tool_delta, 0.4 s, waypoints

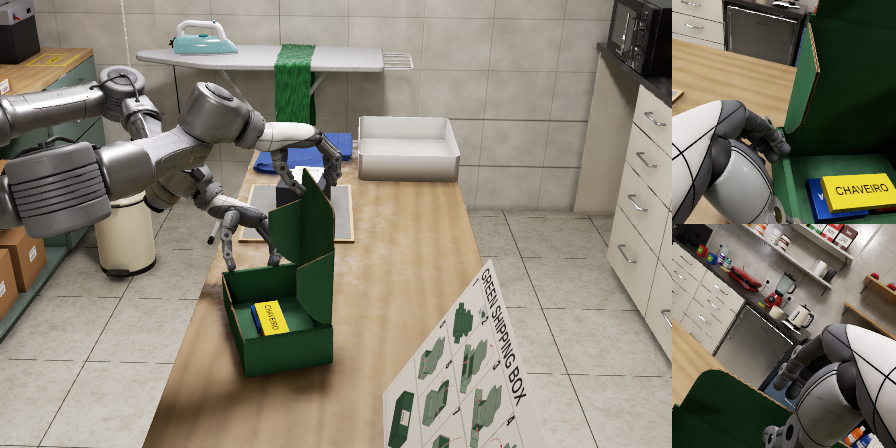R -34 500 1192, 35 93 14, 89 -38 25, 37, tips 14 23 134, 25 76 136, 6 76 135, -11 76 132. L -157 703 1266, 19 73 -65, -92 -10 -39, 70, tips 11 -7 134, 25 -94 136, 7 -93 135, -11 -95 132. Base. Camera 792, 0 44 90, 100 -1 0

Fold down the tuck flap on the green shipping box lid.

R499500506500500500487t501505500i500492500m500492500r500490500 L489499515501497500484t501487500i499506500m500503500r500500500 B500500500
